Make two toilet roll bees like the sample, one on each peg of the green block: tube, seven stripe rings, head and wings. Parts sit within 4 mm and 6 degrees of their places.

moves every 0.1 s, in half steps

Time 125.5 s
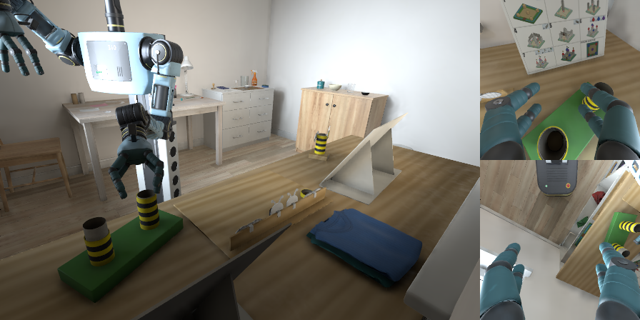C523 R348511426500600500595500469112t519434631i519566631m481566631r481434631e305458490 L443572381531558425407501463058t519537631i519463631m481463631r481537631e419567494

L622534557493486496500
L622534557493486496500
L622536557493486496500e545504552
L622536557494486494500e547502550
L622536557494486494500e546498546
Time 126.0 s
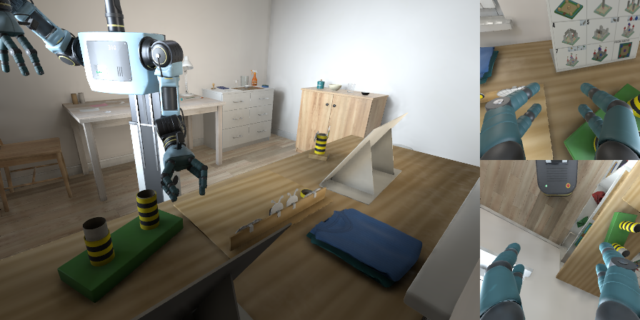C523 R348511426500600500595500469112t519434631i519566631m481566631r481434631e305458490 L469580393539553425411501454058t519537631i519463631m481463631r481537631e429568506

L621538557495486496500e543496543
L622538557495486496500e542494538
L622536559493486496500e544492535
L622536559493486496500e543490530
L620536559493486496500e544490526
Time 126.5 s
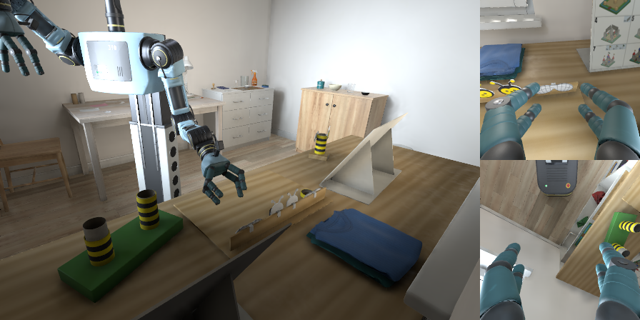C523 R348511426500600500595500469112t519434631i519566631m481566631r481434631e305458490 L493588403547549427416501447058t519537631i519463631m481463631r481537631e439567515

L621536557493486496500e544488520
L621536557493486496500e546488514
L621536557495486496500e547486511
L615536555495486496500e546486506
L589538545495488496500e536488499
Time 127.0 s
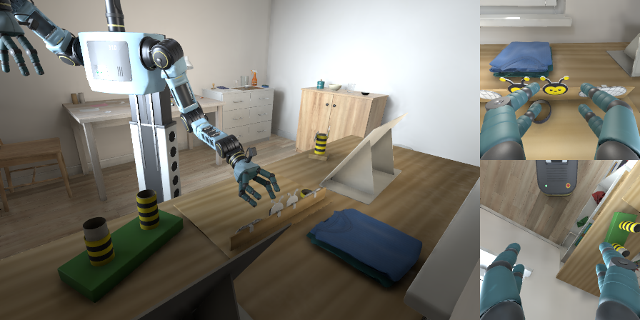C523 R348511426500600500595500469112t519434631i519566631m481566631r481434631e305458490 L521596416556544430422500438058t519537631i519463631m481463631r481537631e449564519

L559536531e521494494
L528528517e507498492
Le502500492
hold
hold
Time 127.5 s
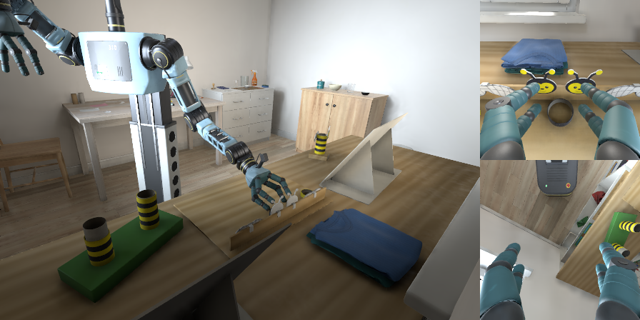C523 R348511426500600500595500469112t519434631i519566631m481566631r481434631e304458490 L529602420559542431424500435058t519537631i519463631m481463631r481537631e452563518

hold
L501512498t500497500i500504500m500504500r500496500
L501524496t500494499i500509499m500509499r500491499
L504534493t500498500i500503500m500503500r500497500
L504534495t500501500i500498500m500498500r500502500
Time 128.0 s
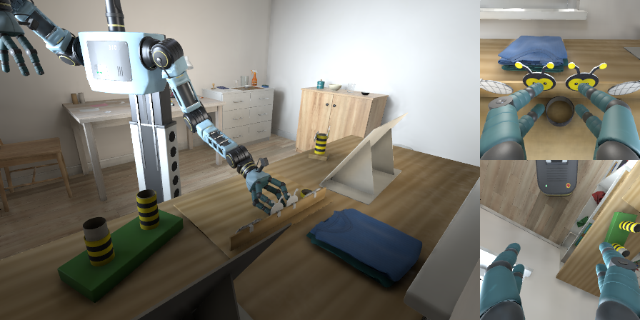C523 R348511426500600500595500469112t519434631i519566631m481566631r481434631e304458490 L530606419559542431424500435050t519534631i519468630m481468631r481532631e452563516

L503524497m500496500
L500510500
hold
Lt500496500i500504500m500504500r500496500
Li500506500m500506500r500494500
Li500503500m500504500r500496500
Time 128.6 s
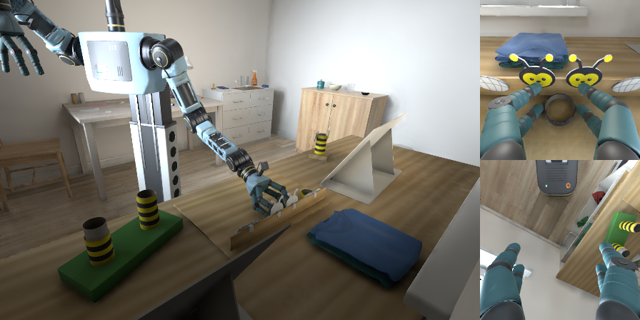C523 R348511426500600500595500469112t519434631i519566631m481566631r481434631e304458490 L530608418559542431424500435049t519533631i519467631m481467631r481533631e452564514

Lt500497500i500505500m500505500r500495500
Lt500499500i500500501m500501500r500499500
hold
Lt500501500i500498500
Li500499500
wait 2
L496488507
L487478507
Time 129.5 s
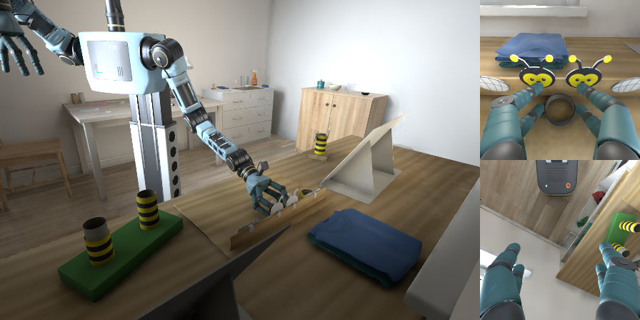C523 R348511426500600500595500469112t519434631i519566631m481566631r481434631e304458490 L530608418559542431424500435047t519532631i519468631m481468631r481532631e452564515

L464464495500506500500m500501499
L436456476500512500500
L409450457500520500500
L391450445500524500500e488502513
L384450441500526500500e491502510
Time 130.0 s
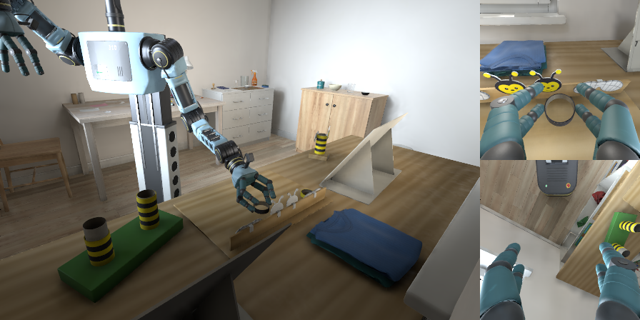C523 R348511426500600500595500469112t519434631i519566631m481566631r481434631e304458490 L514598411551543425417501444047t519532631i519468631m481468631r481532631e448564518

L383450438498526499500r500499500e495502503
L381450438498528499500e495502496
L381452438497528501500m500502500e497502489
L381452438499528502500m500502501e497504482
L381452438500528500500e500504475
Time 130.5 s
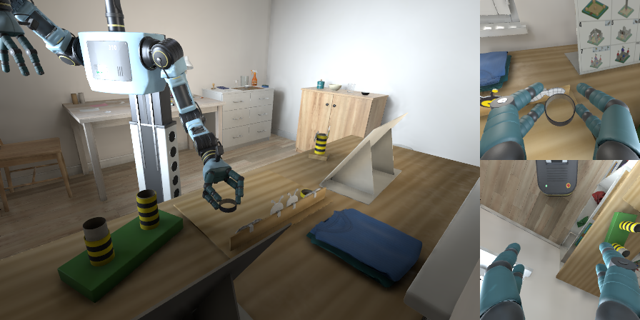C523 R348511426500600500595500469112t519434631i519566631m481566631r481434631e305458490 L489589398536543417408500460047t519532631i519468631m481468631r481532631e446565517

L381452438500528500500r500498500e501504469
L381452438500528500500e501504463
L381450438499528502500e501504456
L381450440500528500500e501504450
L381450440500528500500e501502444
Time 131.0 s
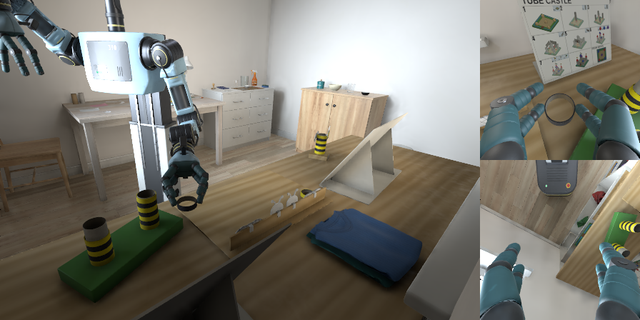C523 R348511426500600500595500469112t519434631i519566631m481566631r481434631e305458490 L464579384519543412402500479047t519532631i519468631m481468632r481532631e446566509

L381450438500528500500m500501499e498500439
L381450438497526501500e496496432
L381450438499526502500e493494429
L383452438499528502500
L383454438500528500500
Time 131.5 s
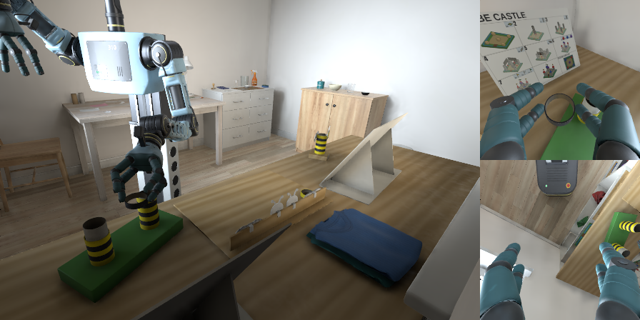C523 R348511426500600500595500469112t519434631i519566631m481566631r481434631e305458490 L439569370502543410400500498047t519532631i519468631m481468631r481532631e444566495

L387472439500528500500
L395496446498524499500
L424526462499518502500
L458544481
L485540495m500502500
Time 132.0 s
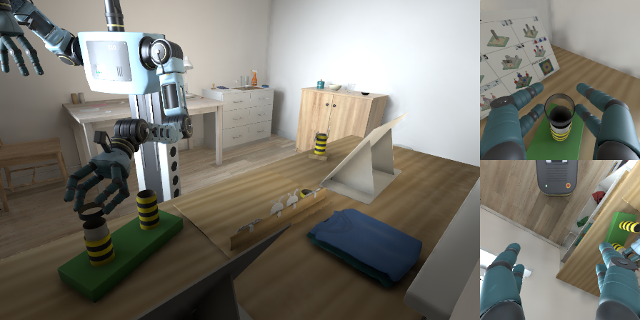C523 R348511426500600500595500469112t519434631i519566631m481566631r481434631e305458490 L422571360490543410401500511047t519532631i519468631m481468631r481532631e440564484

L495522503500502500500
L499506504
hold
hold
L499508502
L499518502
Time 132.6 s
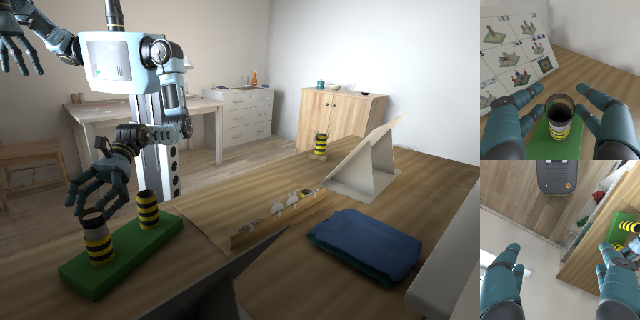C523 R348511426500600500595500469112t519434631i519566631m481566631r481434631e305458490 L421573360489543410401500512047t519532631i519468631m481469631r481532631e440564485

L499530502
L499534502
L499540502
L499542504t500504500i500496500m500497501r500503500
L499532504m500496501r500504500
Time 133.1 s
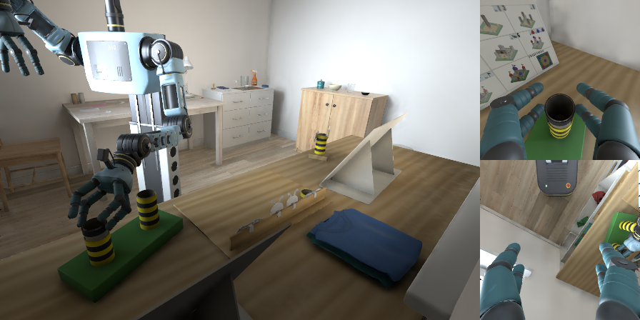C523 R348511426500600500595500469112t519434631i519566631m481566631r481434631e305458490 L422581360489543410401500512048t519532631i519468631m481468631r481532631e439564485

Lm500496500r500504500
hold
hold
hold
L503470505t500502500i500498500m500498500r500502500e509498497
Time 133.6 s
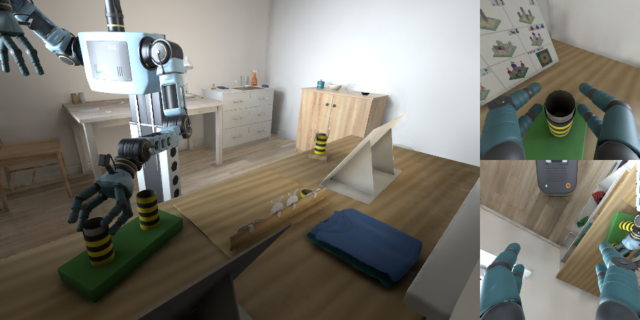C523 R348511426500600500595500469112t519434631i519566631m481566631r481434631e305458490 L422583361489543410401500512054t519535631i519465631m481464631r481536631e439565486

L512444510500498500500e515498498
L541426530502494501500i500498500e529500513
L576432551502488501500e542500534
L608460571504484501500
L625492583506482502500
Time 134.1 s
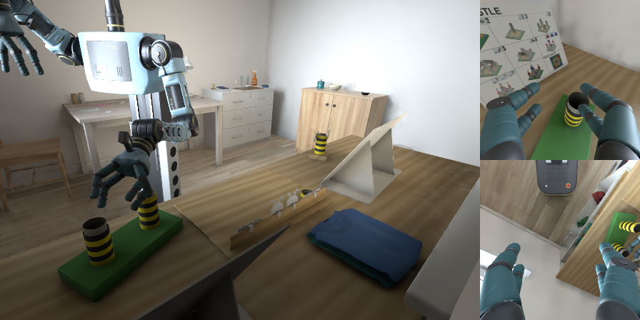C523 R348511426500600500595500469112t519434631i519566631m481566631r481434631e305458490 L435572369495544410400499505058t519537631i519463631m481463631r481537631e445565491

L634516588506480500500
L638526589506480500500
L638528589506480500500
L638528589506480500500e545480585
L640528590506478500500e542476580
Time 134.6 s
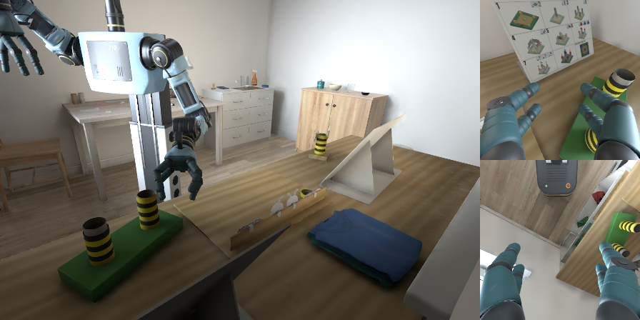C523 R348511426500600500595500469112t519434631i519566631m481566631r481434631e304458490 L463577387506548413400498492058t519537631i519463631m481463631r481537631e455563510

L640528590506478500500
L640528590506478502500
L640528590506478502500
L640528590506480500500
L639528592506480500500e535458555
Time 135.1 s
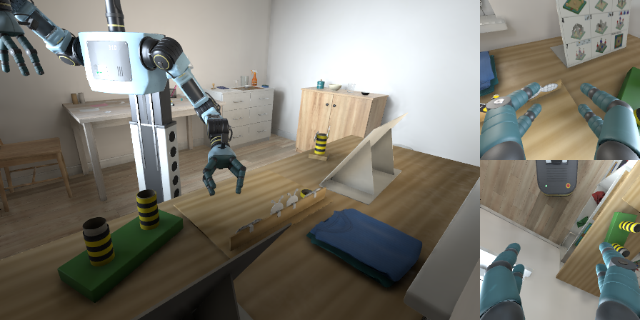C523 R348511426500600500595500469112t519434631i519566631m481566631r481434631e304458490 L490583404517552416402497478058t519537631i519463631m481463631r481537631e463556525

L638528589506480500500e535456549
L638528589506478500500e536454540
L636528589506478500500
L636528589506478500500
L637526591506478502500
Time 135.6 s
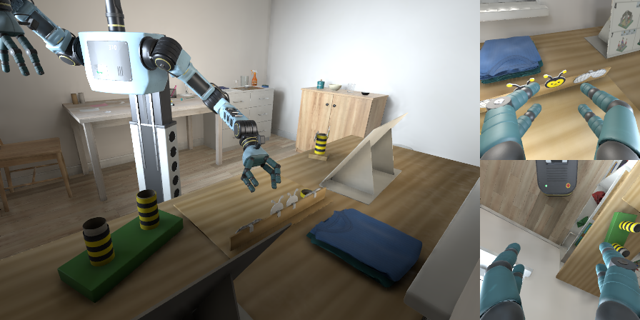C523 R348511426500600500595500469112t519434631i519566631m481566631r481434631e304458490 L522590425530556423407498463058t519537631i519463631m481463631r481537631e471546534

L637526591508480502500
L637526591508480500500e528472496
L636526589506480500500e523486486
L632528586506480500500
L624528581506480500500
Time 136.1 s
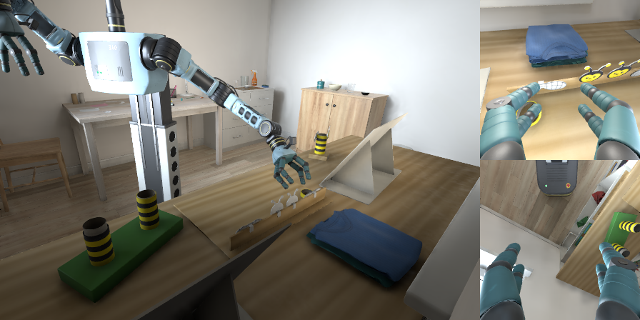C523 R348511426500600500595500469112t519434631i519566631m481566631r481434631e304458490 L548596441538560429412499452058t519537631i519463631m481463631r481537631e477539534

L595530563504484499500
L562534543
L529528522502494501500
hold
hold
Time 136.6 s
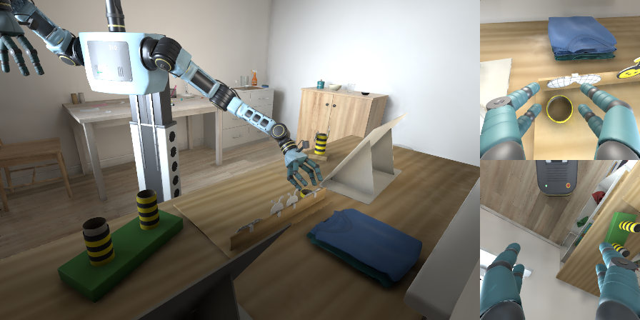C523 R348511426500600500595500469112t519434631i519566631m481566631r481434631e304458490 L562602450543562434416500445058t519537631i519463631m481463631r481537631e479542527

hold
hold
L501512498t500497500i500504500m500504500r500496500
L504524495t500494500i500509499m500509499r500491499
L504534493t500498500i500503500m500503500r500497500
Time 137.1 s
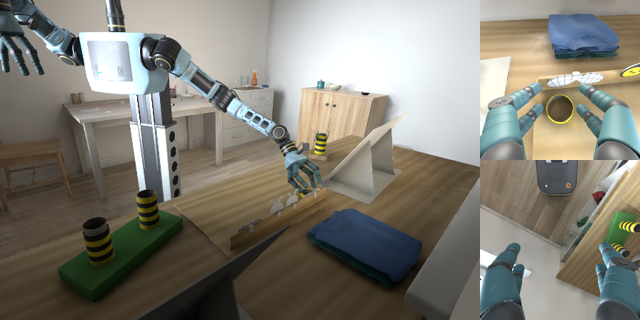C523 R348511426500600500595500469112t519434631i519566631m481566631r481434631e304458490 L562604450543562434416500445052t519534631i519466631m481466631r481534631e479542526

L504532493
L501522496501500498500t500499500i500500501m500500501r500500501
L498508499t500498500i500501500m500501500r500499500
L484484497r500499500
L464466489500502500500
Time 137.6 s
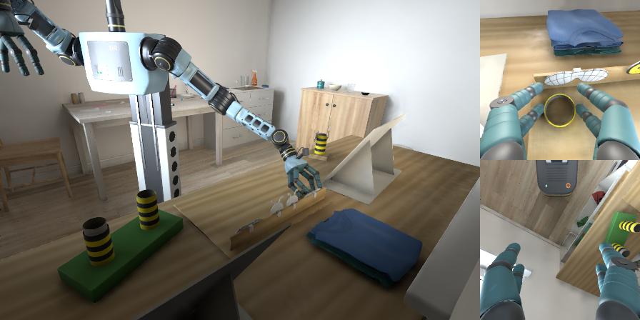C523 R348511426500600500595500469112t519434631i519566631m481566631r481434631e304458490 L562607448543562434416500445048t519532631i519468631m481468631r481532631e478545522

L427456465500504500500
L397458441500506500500
L371462422499508502500
L363462415497508501500
L361460415497508501500
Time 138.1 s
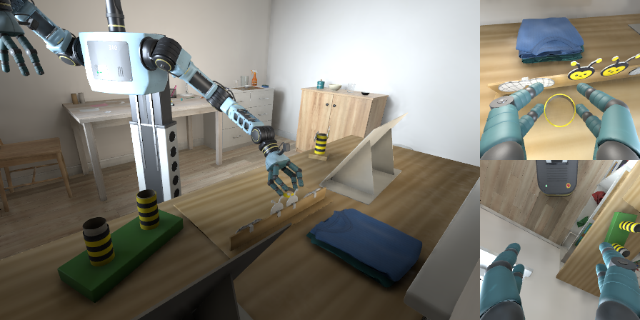C523 R348511426500600500595500469112t519434631i519566631m481566631r481434631e305458490 L539599435540562433414500449047t519532631i519468631m481468631r481532631e475543532

L363458415498508499500
L363460415500508500500m500501500r500499500
L366460414500510500500
L366460414
L366460414498508499500r500499499
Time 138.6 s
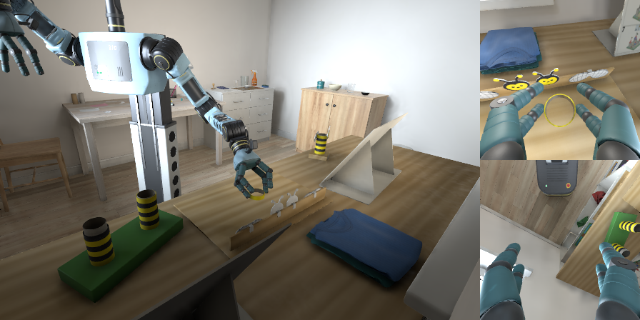C523 R348511426500600500595500469112t519434631i519566631m481566631r481434631e305458490 L511591416537562431411501454047t519532631i519468631m481468631r481532631e463556526

L363462415497508501500e457538444
L363462415497510501500e462532440
L365460416499510502500m500502499r500499500e465528432
L365462416500510500500e461526425
L365460416500508500500e459522418
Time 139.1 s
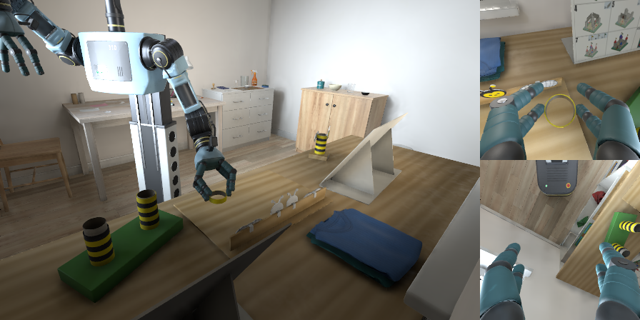C523 R348511426500600500595500469112t519434631i519566631m481566631r481434631e305458490 L482584398533562428409501459047t519532631i519468631m481469631r481532631e454563513

L364462418500508500500m500501500e455518415
L364460418500508500500r500498500e452512412
L364462418499510502500e449506409
L365460416e446498405
L363462415497508501500e442492404
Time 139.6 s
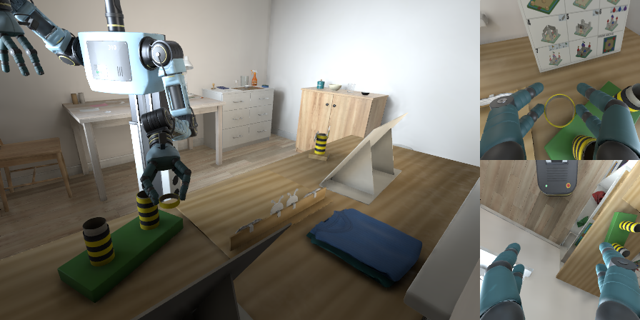C523 R348511426500600500595500469112t519434631i519566631m481566631r481434631e305458490 L457577381529562427407500463047t519532631i519468631m481468631r481532631e443566494

L363460415498508499500e438484405
L364462418498510499500e435478406
L368464421500510500500e434470410
L377474426499510502500e437466420
L408500446m500501501r500499501e454474446
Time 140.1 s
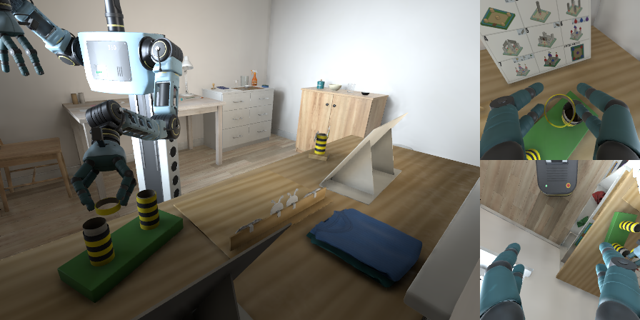C523 R348511426500600500595500469112t519434631i519566631m481566631r481434631e305458490 L429570363525562425405501469047t519532631i519468631m481468631r481532631e430561475

L444526470
L478530491
Lm500501500
L499506502
Lr500499499
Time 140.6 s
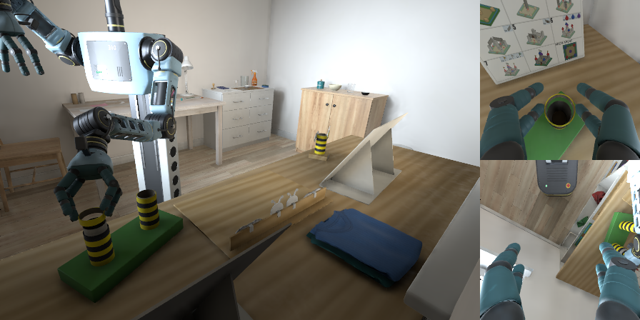C523 R348510426500600500595500469112t519434631i519566631m481566631r481434631e305458490 L422573359523562425405500470047t519532631i519468631m481468632r481532632e426560472

hold
Lm500501499
hold
L501500504
L500506506
